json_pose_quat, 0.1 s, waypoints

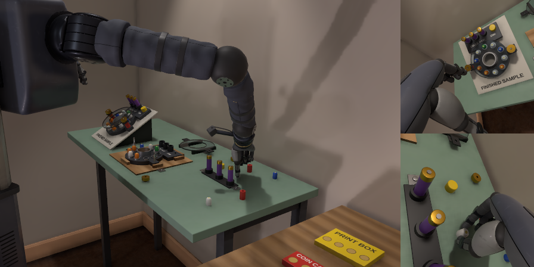R 537 -403 22, 0 0 -100, 91 42 0, 5, tips 15 32 125, 16 60 126, 6 44 74, -10 40 66, -22 39 60. L 461 315 273, 1 0 -100, -99 17 -1, 96, tips 15 12 123, 21 -106 124, 4 -106 125, -13 -107 122, -28 -104 102. Base. Camera -576 -920 526, 82 49 -29, 52 -86 1
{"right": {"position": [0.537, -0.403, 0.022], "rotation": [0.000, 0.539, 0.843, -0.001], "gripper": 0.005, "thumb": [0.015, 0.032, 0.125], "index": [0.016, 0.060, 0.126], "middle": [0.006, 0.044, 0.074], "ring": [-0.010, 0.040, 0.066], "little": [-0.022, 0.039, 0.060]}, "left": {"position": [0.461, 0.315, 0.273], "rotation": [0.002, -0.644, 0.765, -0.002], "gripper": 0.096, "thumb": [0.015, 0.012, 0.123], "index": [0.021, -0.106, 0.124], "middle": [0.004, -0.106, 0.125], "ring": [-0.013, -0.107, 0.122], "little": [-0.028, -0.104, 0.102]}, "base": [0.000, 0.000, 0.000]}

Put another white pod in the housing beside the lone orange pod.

{"right": {"position": [0.537, -0.403, 0.021], "rotation": [0.001, 0.533, 0.846, -0.001], "gripper": 0.000, "thumb": [0.016, 0.043, 0.121], "index": [0.017, 0.049, 0.121], "middle": [0.006, 0.044, 0.071], "ring": [-0.010, 0.040, 0.063], "little": [-0.021, 0.039, 0.057]}, "left": {"position": [0.461, 0.314, 0.274]}}
